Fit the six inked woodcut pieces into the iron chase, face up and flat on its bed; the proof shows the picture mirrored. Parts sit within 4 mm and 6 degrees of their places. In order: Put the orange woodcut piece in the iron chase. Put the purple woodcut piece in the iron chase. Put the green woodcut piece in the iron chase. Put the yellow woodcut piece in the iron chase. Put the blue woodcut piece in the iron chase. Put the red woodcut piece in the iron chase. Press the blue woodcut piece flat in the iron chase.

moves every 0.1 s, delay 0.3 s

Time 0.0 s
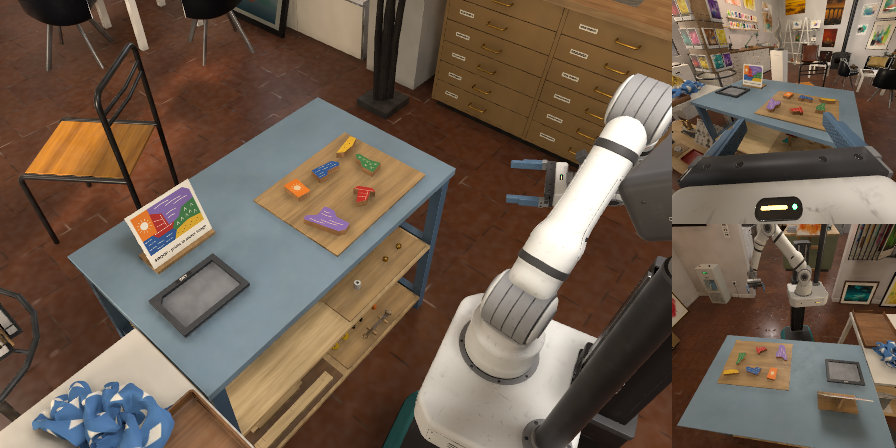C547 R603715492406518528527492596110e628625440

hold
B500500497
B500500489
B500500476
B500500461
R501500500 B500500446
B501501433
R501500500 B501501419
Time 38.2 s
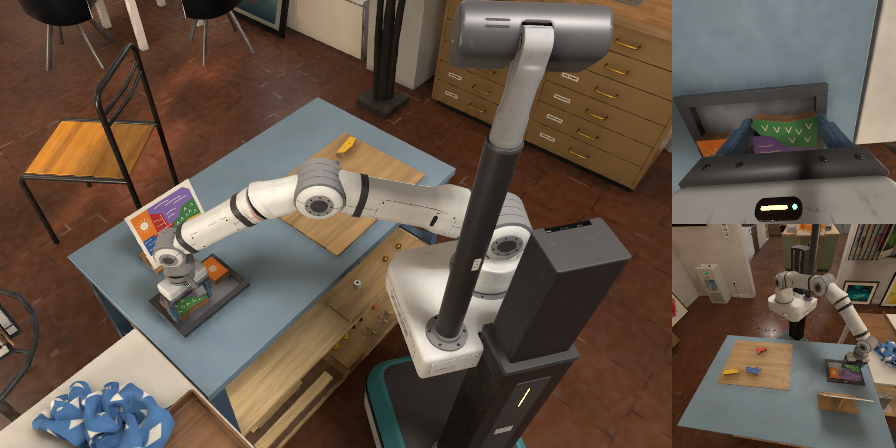C547 R407774434500600500435500424090e489672438

R500500500500500500511
hold
hold
hold
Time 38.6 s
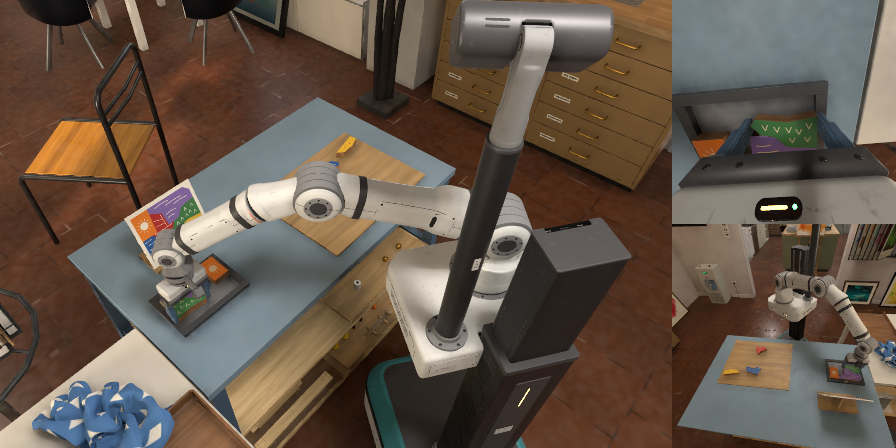C547 R406775435500600500435500424090e489674438

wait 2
R501496500
R501490500
R503484504500501500500
R507481512501503501500
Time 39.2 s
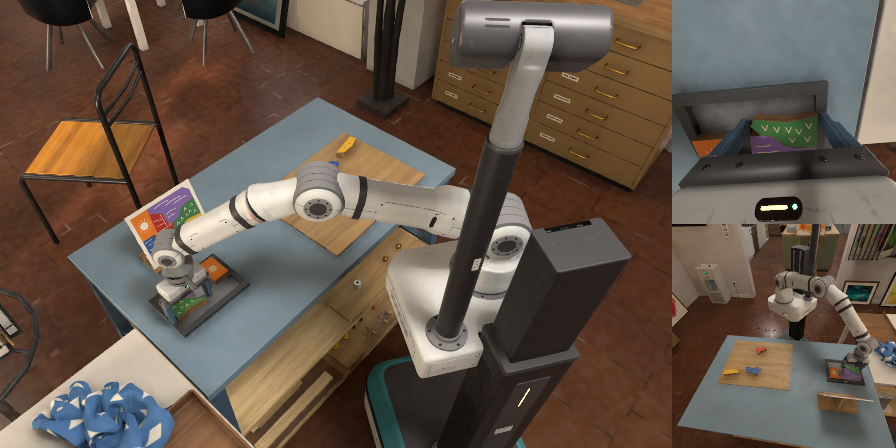C547 R406775435500600500435500424101e489674438

R513481525502509504500
R521482538503516507500
R527485547503521509503
R529488550503523510500
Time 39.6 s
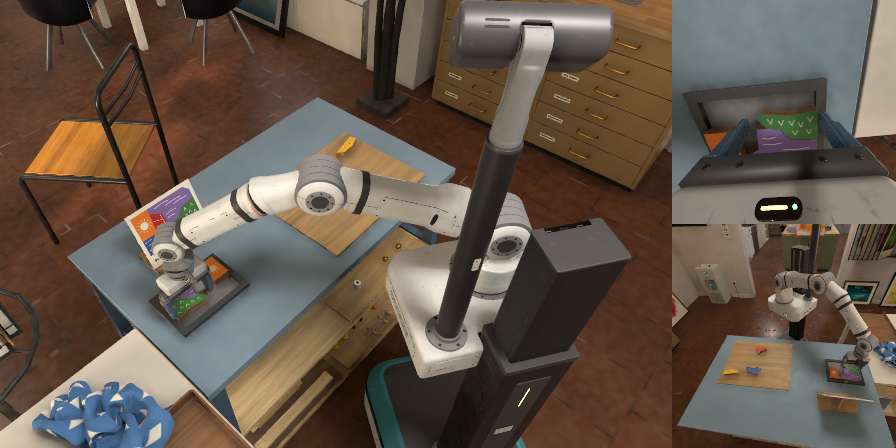C547 R407770437499600500434500425101e490668439

R528490551503525510504
R528492551502526510500
R529493551500526510500
R530494551499525510500
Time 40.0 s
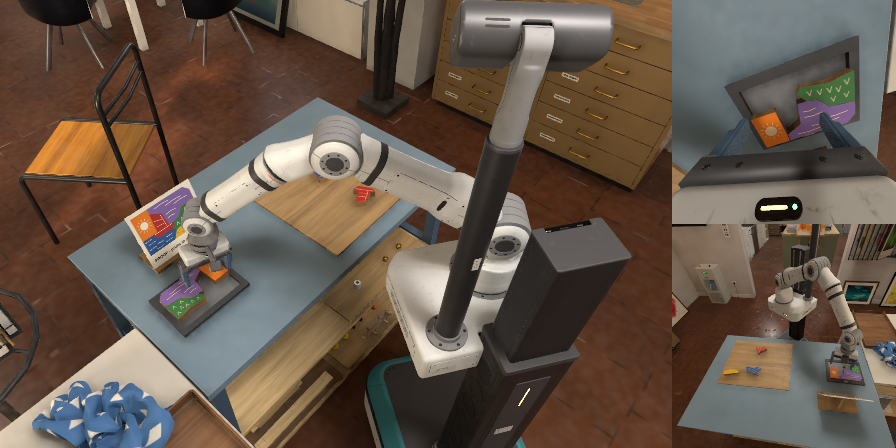C547 R417764454488599506417493445103e499650446

R530495551498525510500
R530496551497525510500
R530496551496526509503
R530496551494526508500
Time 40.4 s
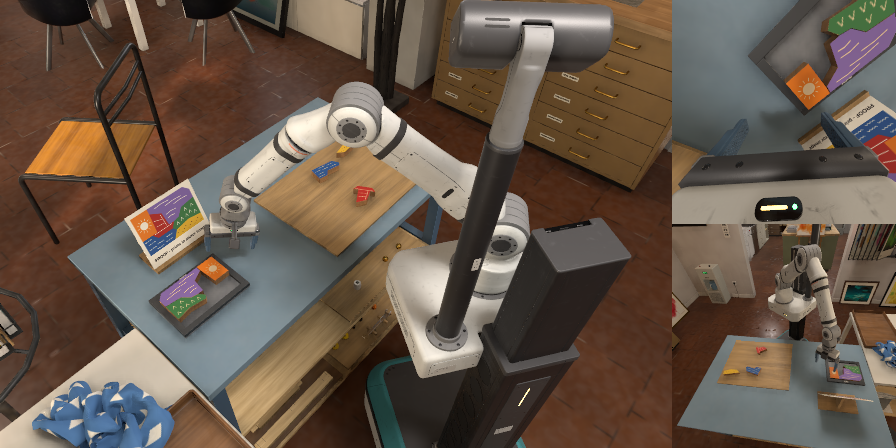C547 R428761476477596513404480479105e507639456

R530497551494525507500
R531497551493525507500
R531498551493525506500
R531498551492526505500
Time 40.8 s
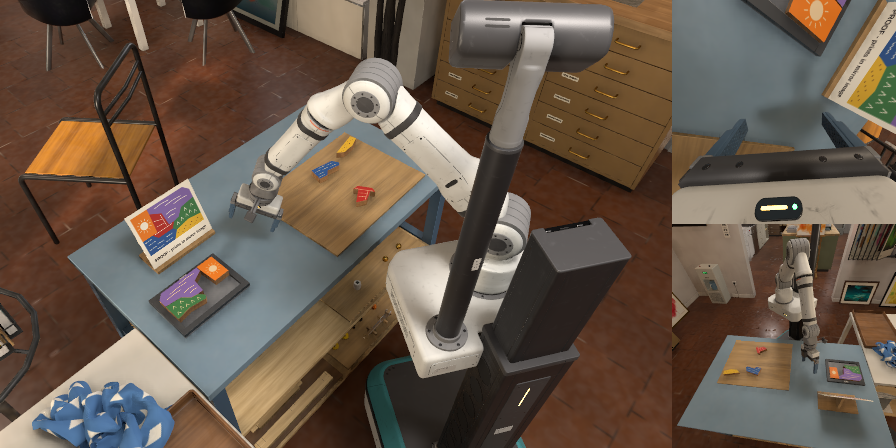C547 R441759496470594516407467516108e515633467

R531499551492526505500
R532500550491525504500
R532500550491525503500
R532500550490526502500
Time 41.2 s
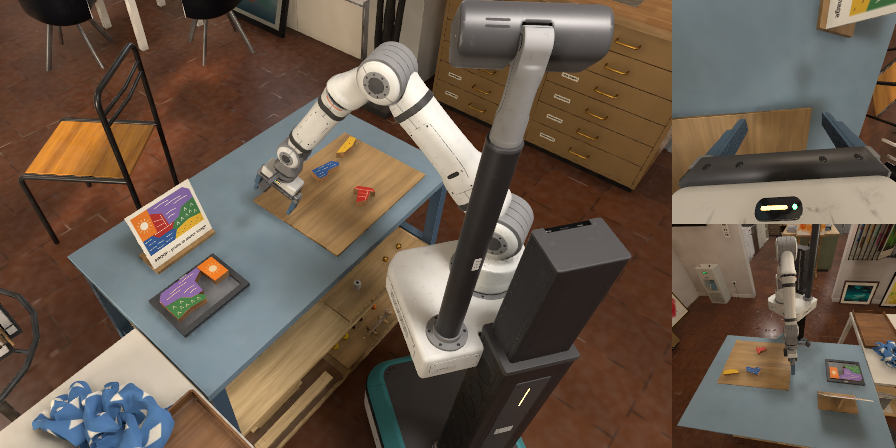C547 R453758518468593518423463551108e522632478

R533501549490526501500
R533502549490526500500
R533503549490526499500
R533503549490526498500
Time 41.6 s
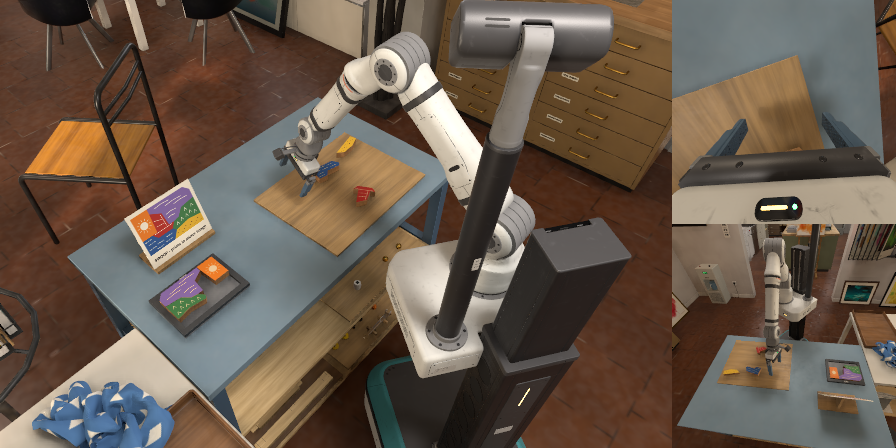C547 R465758539470594517449469580108e529633489

R533503549490526496500
R533503549490526495500
R533505549491527494500
R534507548492527492500
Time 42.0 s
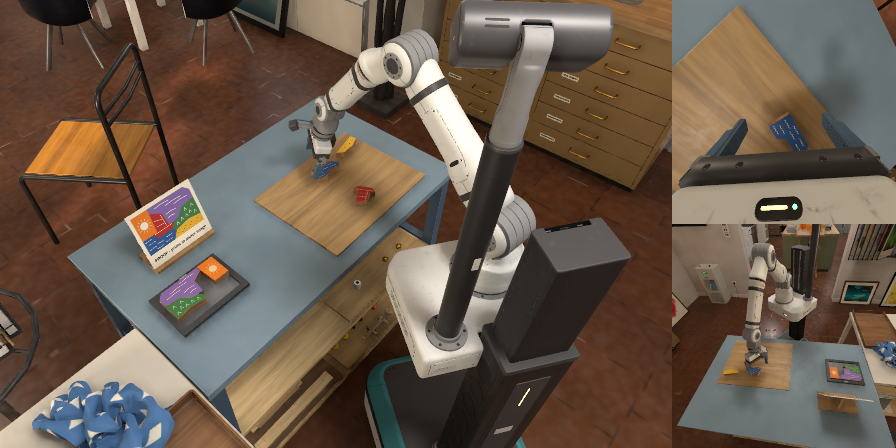C547 R479759559476596513482483597108e535637501

R532508544493525492500
R528508538494521492500
R521509530495516493500
R514509521497511495500
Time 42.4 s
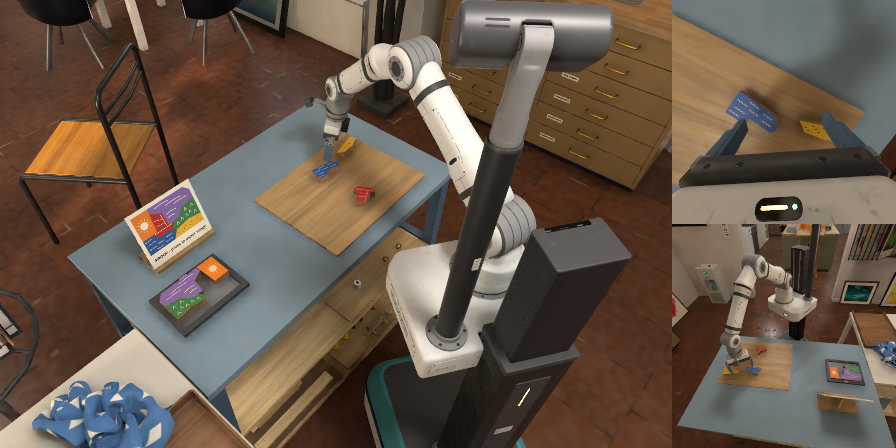C547 R492761579489599506520496598108e539648513

R508508512499506497500
R504505505
R501503501
hold
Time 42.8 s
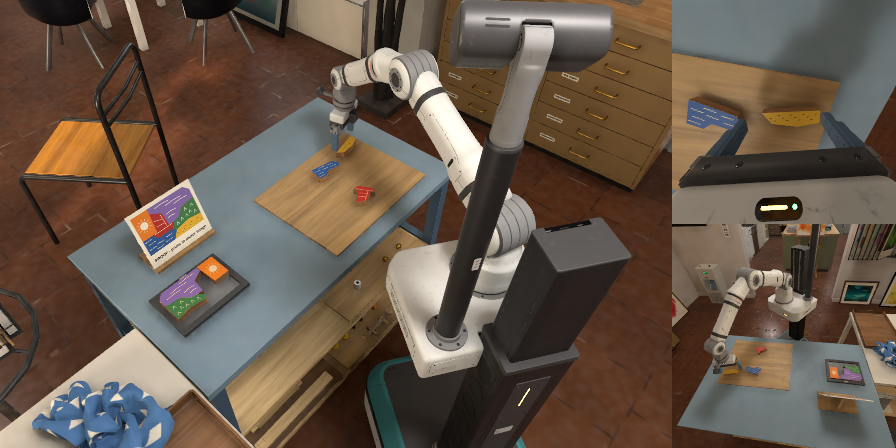C547 R501765593499600500543501590108e541661522

hold
hold
hold
hold
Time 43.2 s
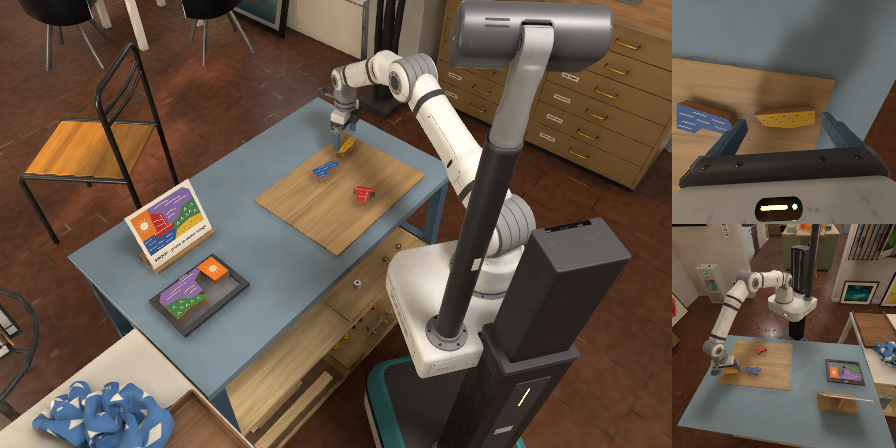C547 R502767594500600500544500590108e541663523

R500508500
R500516500
R500519500
R500514500500501500500
R501509499
R500505499
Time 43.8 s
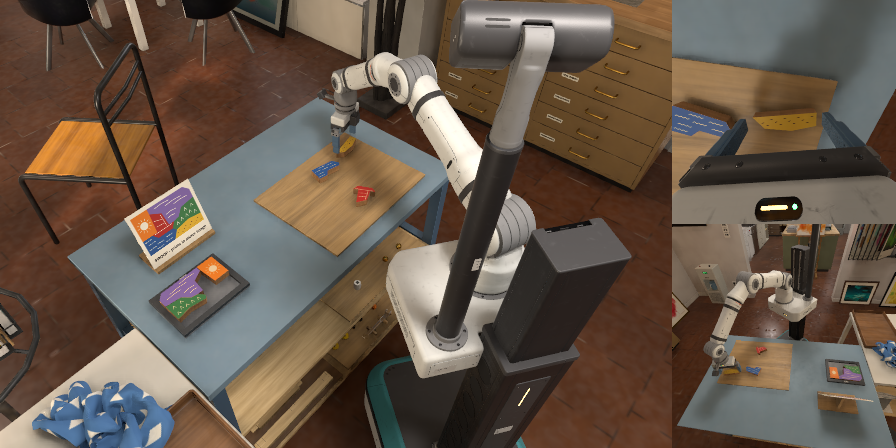C547 R502770594500600500544500590108e540665523

R500502500
hold
hold
hold
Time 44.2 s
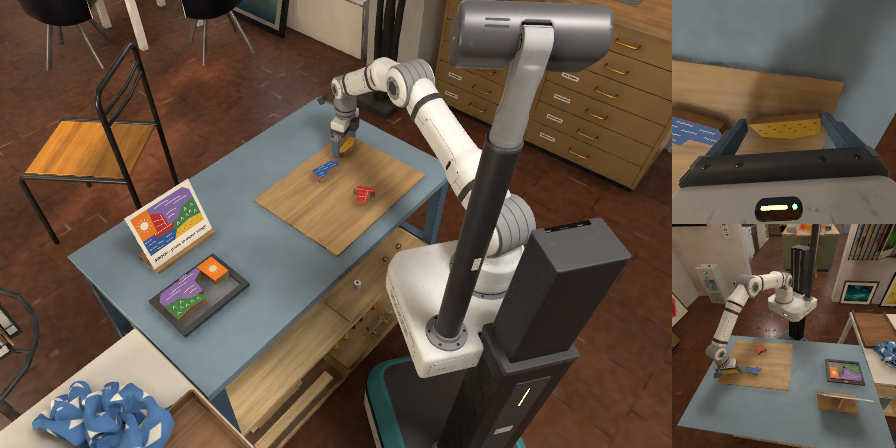C547 R502774594500600500545500589108e540667524

R500500499500500500483
hold
hold
hold
hold
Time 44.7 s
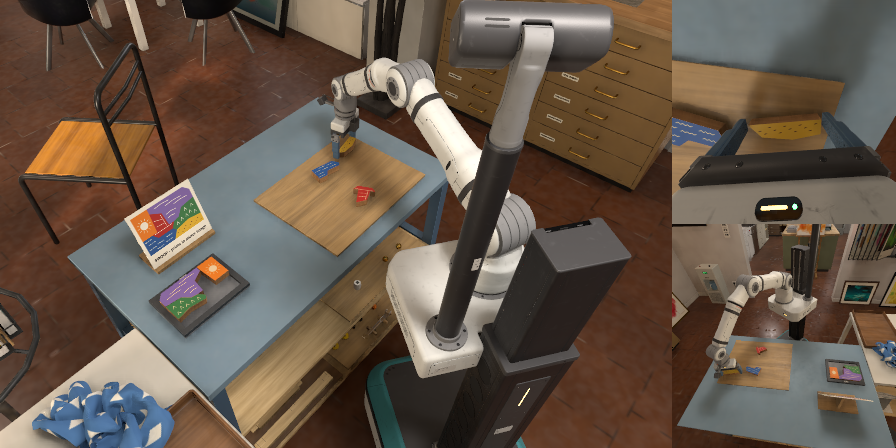C547 R502775594500600500545500589106e540667524

hold
R500494500
R499483499500500500490
R494476490500496500500
R486477475500491500500
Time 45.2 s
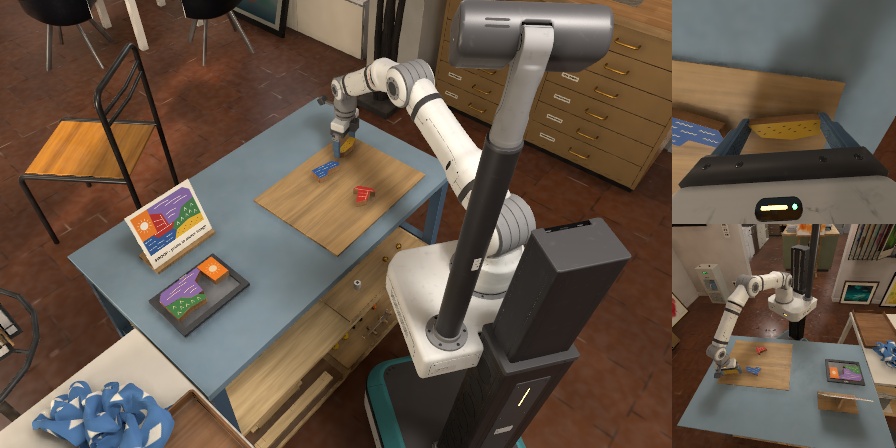C547 R502774594500600500545500589098e540667524

R478482460500485500500
R473485452500479500500
R471488448499476500500
R470491447499474500500
